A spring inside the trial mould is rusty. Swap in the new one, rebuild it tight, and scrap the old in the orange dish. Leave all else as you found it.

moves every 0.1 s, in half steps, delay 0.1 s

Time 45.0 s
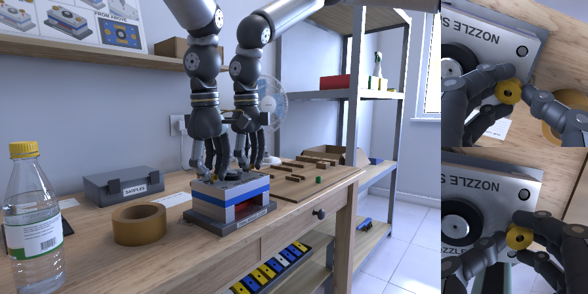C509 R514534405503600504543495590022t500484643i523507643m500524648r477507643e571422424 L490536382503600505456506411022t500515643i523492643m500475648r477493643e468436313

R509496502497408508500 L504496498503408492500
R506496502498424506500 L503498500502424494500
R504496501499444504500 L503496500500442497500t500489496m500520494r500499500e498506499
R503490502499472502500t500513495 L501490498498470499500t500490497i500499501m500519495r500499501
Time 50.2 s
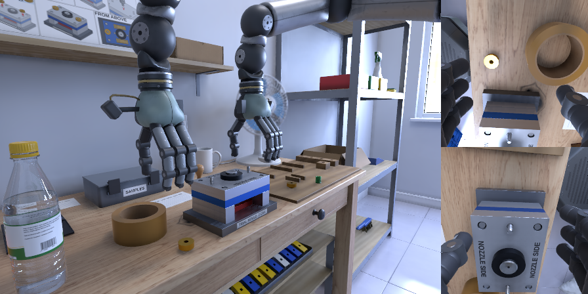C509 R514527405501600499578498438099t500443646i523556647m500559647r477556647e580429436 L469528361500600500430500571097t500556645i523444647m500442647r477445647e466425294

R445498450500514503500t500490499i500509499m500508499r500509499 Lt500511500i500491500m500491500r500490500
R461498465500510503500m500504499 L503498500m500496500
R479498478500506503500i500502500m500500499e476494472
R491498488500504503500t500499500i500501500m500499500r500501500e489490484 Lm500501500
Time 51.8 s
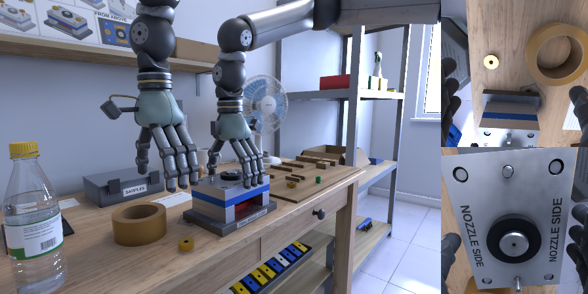C509 R502539394500600499571499430113t500434645i523564647m500564647r477564647e565437423 L468529361500600500430500571118t500569645i523433647m500433647r477433647e466425294

Rt500509500i500489500m500490500r500489500
Rt500507502i500497501m500496501r500496501
Rt500525503i500489502m500489502r500488502
Rt500543500i500480502m500480502r500480502
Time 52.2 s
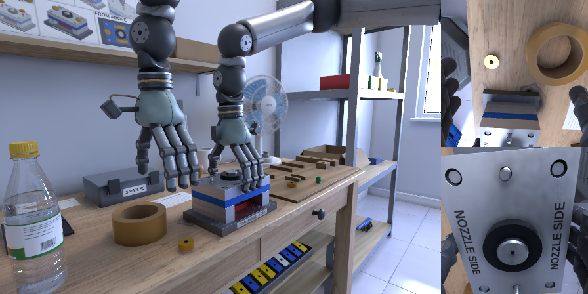C509 R503541394501600499571499430106t500436645i523560646m500560646r477560646e564439423 L468528361500600500430500571118t500569645i523433647m500433647r477433647e466425294

Rt500546498i500477502m500477502r500476502
R503496500t500548495i500474500m500473500r500473500
R503492500502500501500t500547495i500473500
R503480500
R503464500
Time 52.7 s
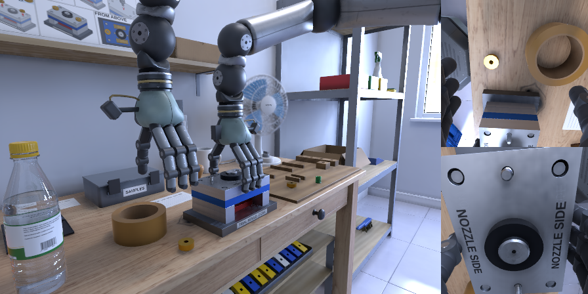C509 R502541394500600500571500430103t500438646i523559647m500559647r477559646e564439423 L468529361500600500430500571118t500569645i523433647m500433647r477433647e466425294

R501442498
R503420500
R510418520
R527434554e534458524
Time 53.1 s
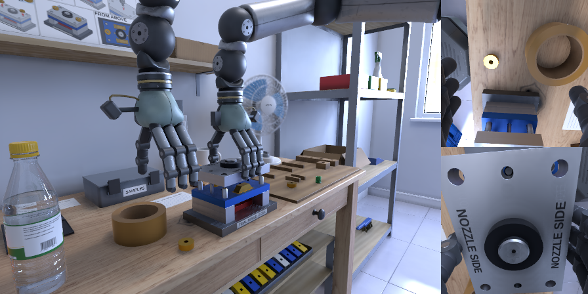C509 R502531394500600500571500430104t500438646i523559647m500559647r477559647e566433423 L468529361500600500430500571118t500569645i523433647m500433647r477433647e466425294

R537458582e548472540
R543478594e551486545
R545490598e550496544
R545492596e549494538
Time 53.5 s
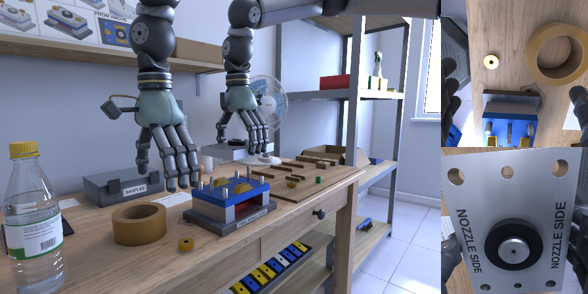C509 R509522410500600500571500430104t500438645i523559647m500559647r477559647e576427432 L468529361500600500430500571118t500569645i523433647m500433647r477433647e466425294

R543492594e547496534 L512500507
R542490596502502501500e545498530 L530500523
R544492597e543498526 L547500541
R546496597500502500500e538500522 L560502554
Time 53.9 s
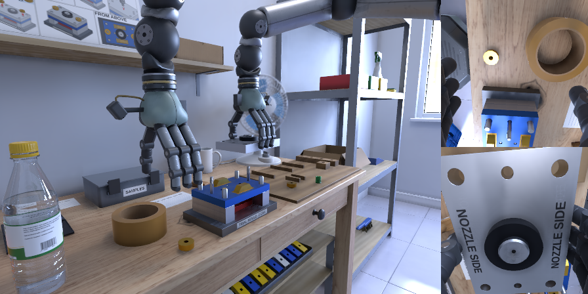C509 R517522432500600500571500429104t500438645i523559647m500559647r477559647e588426440 L471529364500600500430500571118t500569645i523433647m500433647r477433647e467425297

R545504596e531506519 L566502562
R543518592500502500500e522516517 L568502563
R535542575502504501500e513528515 L567502560
R527564554 L566502559
